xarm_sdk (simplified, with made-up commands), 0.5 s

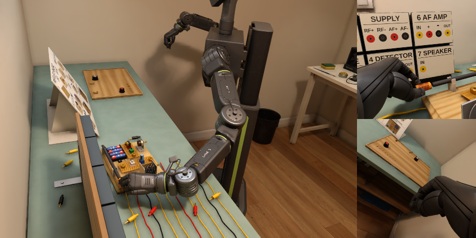R 378 -359 182, -1 0 -100, 91 42 -1, 0, tips 13 50 96, 18 37 101, 4 34 96, -8 36 48, -18 35 43. L 284 734 49, 72 -29 -63, -66 -56 -50, 2, tips 12 -29 105, 13 -50 105, 6 -38 53, -8 -36 47, -18 -35 43. Base. Camera 39 1409 679, 12 -87 -48, -98 -18 8
right.set_servo_cartesian([378.4, -359.1, 181.7, -179.7, -0.1, 114.8])
right.set_gripper_position(0)
right.move_thumb(12.7, 50.1, 96.0)
right.move_index(17.5, 36.9, 100.8)
right.move_middle(4.1, 33.7, 96.1)
right.move_ring(-8.1, 35.7, 47.8)
right.move_little(-18.1, 34.6, 43.4)
left.set_servo_cartesian([284.2, 733.9, 48.7, -141.6, -36.5, -74.9])
left.set_gripper_position(21)
left.move_thumb(12.5, -29.0, 104.7)
left.move_index(13.2, -49.6, 105.4)
left.move_middle(5.6, -37.6, 52.9)
left.move_ring(-8.1, -35.6, 46.8)
left.move_little(-18.3, -35.0, 42.9)
base.move(0.0, 0.0, 0.0)

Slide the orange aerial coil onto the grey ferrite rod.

right.set_servo_cartesian([378.4, -359.0, 181.8, -179.7, -0.2, 114.8])
right.move_thumb(10.0, 34.3, 103.9)
right.move_index(23.7, 45.0, 103.4)
right.move_middle(3.1, 47.2, 102.6)
right.move_ring(-8.5, 36.8, 46.0)
right.move_little(-18.2, 36.0, 41.3)
left.set_servo_cartesian([285.7, 731.1, 48.7, -141.6, -36.6, -75.0])
left.set_gripper_position(0)
left.move_thumb(14.3, -40.9, 101.1)
left.move_index(15.1, -37.8, 101.3)
left.move_middle(5.6, -37.6, 52.8)
left.move_ring(-8.1, -35.3, 47.0)
left.move_little(-17.9, -34.2, 43.0)
base.move(0.0, 0.1, 0.0)
